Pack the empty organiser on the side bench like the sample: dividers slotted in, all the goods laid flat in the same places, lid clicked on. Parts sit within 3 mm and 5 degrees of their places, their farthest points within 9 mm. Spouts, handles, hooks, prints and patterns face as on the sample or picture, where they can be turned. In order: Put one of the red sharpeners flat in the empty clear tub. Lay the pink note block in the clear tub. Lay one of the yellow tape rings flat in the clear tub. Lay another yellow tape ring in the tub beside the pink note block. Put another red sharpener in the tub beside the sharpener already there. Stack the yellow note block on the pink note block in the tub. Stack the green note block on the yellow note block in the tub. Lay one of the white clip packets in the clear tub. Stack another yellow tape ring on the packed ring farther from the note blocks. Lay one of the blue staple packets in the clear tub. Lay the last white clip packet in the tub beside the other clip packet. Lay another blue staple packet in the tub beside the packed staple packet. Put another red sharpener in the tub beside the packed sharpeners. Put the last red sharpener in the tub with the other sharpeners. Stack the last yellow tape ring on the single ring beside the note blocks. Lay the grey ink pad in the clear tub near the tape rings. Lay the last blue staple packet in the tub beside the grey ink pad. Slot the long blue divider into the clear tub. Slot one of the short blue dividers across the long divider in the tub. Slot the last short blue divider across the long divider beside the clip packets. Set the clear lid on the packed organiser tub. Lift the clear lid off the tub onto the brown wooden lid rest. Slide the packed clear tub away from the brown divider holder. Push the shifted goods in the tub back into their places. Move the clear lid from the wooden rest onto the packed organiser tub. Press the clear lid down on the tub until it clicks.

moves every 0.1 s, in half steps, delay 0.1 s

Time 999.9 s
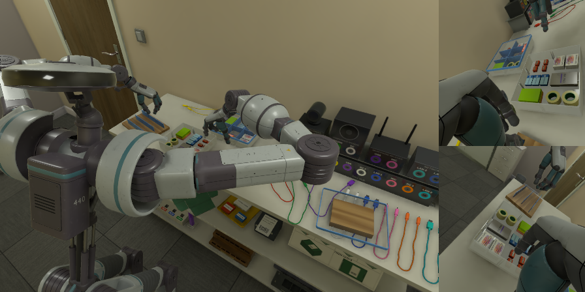C541 R486703498504600497415505552071t521495653i521621654m509554593e564638392 L397699562502600500401502483014t521459653i530425654m506425654e275614509

R465544483499476498500 L464554589505434497500e503516505
R477530487499484498500 L468548582505440497500e500540508
R487514494498490499500 L476540566504452499500e500542508
R494506498e500500506 L480528544504468499500
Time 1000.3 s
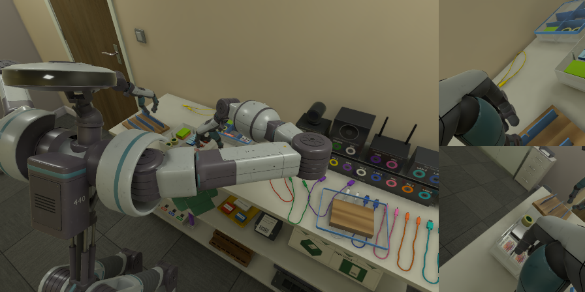C541 R479713494508600497407509535071t521495653i521621654m509554593e563641399 L389711582504600502421504439014t521459653i530425654m506425654e275620510

L490512524504484499500
hold
hold
hold
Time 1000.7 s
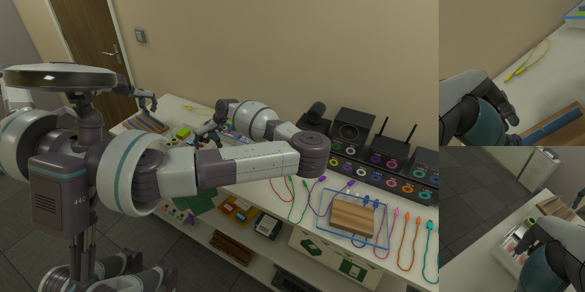C541 R478714494508600496406509533071t521495653i521621654m509554593e563641400 L386715588504600504431505428014t521459653i530425654m506425654e275623510

hold
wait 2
R502500501 L502500501
hold
hold
